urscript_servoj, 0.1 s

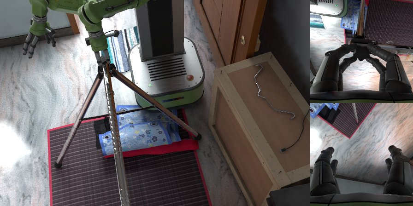R joints 77 -21 69 77 142 129 105, 217 -629 811, 22 -32 -92, 67 -64 38, 126, tips 18 -74 147, 18 74 147, -18 74 147, -18 -74 147. L joints -58 63 21 21 130 133 13, 419 -333 883, 3 1 -100, 100 8 3, 21, tips 19 20 146, 18 -17 145, -18 -19 146, -18 20 146. Torso joints 557. Camera 1465 -229 2064, -55 5 -84, 19 98 -6
servoj([1.3451, -0.3731, 1.2046, 1.3421, 2.4758, 2.2557, 1.8263]) # right
rq_move(0) # right
set_thumb([0.018, -0.074, 0.147]) # right
set_index([0.018, 0.074, 0.147]) # right
set_middle([-0.018, 0.074, 0.147]) # right
set_ring([-0.018, -0.074, 0.147]) # right
servoj([-1.0145, 1.1068, 0.3667, 0.3719, 2.2612, 2.3165, 0.2337]) # left
rq_move(212) # left
set_thumb([0.019, 0.020, 0.146]) # left
set_index([0.018, -0.017, 0.145]) # left
set_middle([-0.018, -0.019, 0.146]) # left
set_ring([-0.018, 0.020, 0.146]) # left
set_torso([0.557])

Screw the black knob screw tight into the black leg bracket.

servoj([1.3463, -0.3664, 1.1912, 1.3483, 2.4763, 2.2560, 1.8255]) # right
servoj([-1.0159, 1.0983, 0.4337, 0.2811, 2.3056, 2.2524, -0.2186]) # left
rq_move(242) # left
set_thumb([0.019, 0.014, 0.144]) # left
set_index([0.018, -0.009, 0.142]) # left
set_middle([-0.018, -0.009, 0.143]) # left
set_ring([-0.018, 0.008, 0.142]) # left
set_torso([0.559])
